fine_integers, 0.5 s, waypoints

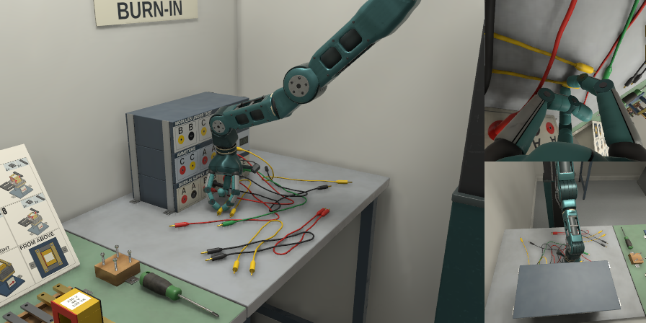R 532 96 862, -17 42 -89, -34 83 45, 19, tips 0 30 106, 10 6 150, -11 6 150. Base. Camera -239 1079 1441, 55 -77 -34, -82 -58 -1
53211,9573,86223,5756,-29123,-6952,1927,0,2955,10610,1033,596,14966,-1066,616,14959,0,0,0

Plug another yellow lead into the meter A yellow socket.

52656,9631,88358,4988,-29775,-7461,1933,0,2950,10708,-1064,-602,13394,1042,-589,13393,36,0,0
